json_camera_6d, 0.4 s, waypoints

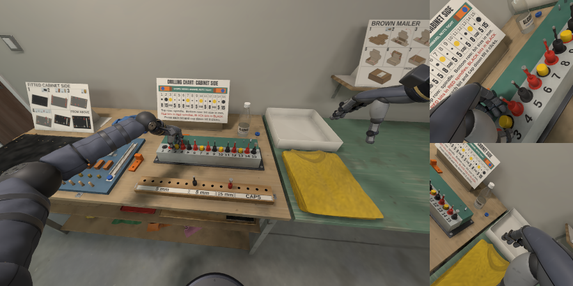R 397 -48 422, 0 75 66, -18 -65 74, 96, tips 15 -12 123, 21 106 124, 4 106 125, -13 107 122, -28 104 102. L -191 10 724, 0 75 66, -45 59 -67, 29, tips 15 -24 125, 21 -69 126, 4 -69 126, -13 -68 122, -28 -70 109. Base. Camera 580, 0 -75 -66
{"right": {"position": [0.397, -0.048, 0.422], "rotation": [-0.984, 0.118, -0.135, -0.179, -0.650, 0.738], "gripper": 0.096, "thumb": [0.015, -0.012, 0.123], "index": [0.021, 0.106, 0.124], "middle": [0.004, 0.106, 0.125], "ring": [-0.013, 0.107, 0.122], "little": [-0.028, 0.104, 0.102]}, "left": {"position": [-0.191, 0.010, 0.724], "rotation": [0.891, 0.302, -0.340, -0.455, 0.589, -0.668], "gripper": 0.029, "thumb": [0.015, -0.024, 0.125], "index": [0.021, -0.069, 0.126], "middle": [0.004, -0.069, 0.126], "ring": [-0.013, -0.068, 0.122], "little": [-0.028, -0.070, 0.109]}, "base": [0.000, 0.000, 0.000]}

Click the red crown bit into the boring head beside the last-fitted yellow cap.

{"right": {"position": [0.398, -0.048, 0.422], "rotation": [-0.984, 0.118, -0.135, -0.179, -0.650, 0.738], "gripper": 0.096, "thumb": [0.015, -0.012, 0.123], "index": [0.021, 0.106, 0.124], "middle": [0.004, 0.106, 0.125], "ring": [-0.013, 0.107, 0.122], "little": [-0.028, 0.104, 0.102]}, "left": {"position": [-0.190, -0.006, 0.709], "rotation": [0.891, 0.302, -0.340, -0.455, 0.590, -0.668], "gripper": 0.029, "thumb": [0.015, -0.025, 0.125], "index": [0.021, -0.069, 0.126], "middle": [0.004, -0.069, 0.126], "ring": [-0.013, -0.068, 0.122], "little": [-0.028, -0.071, 0.109]}, "base": [0.000, 0.000, 0.000]}
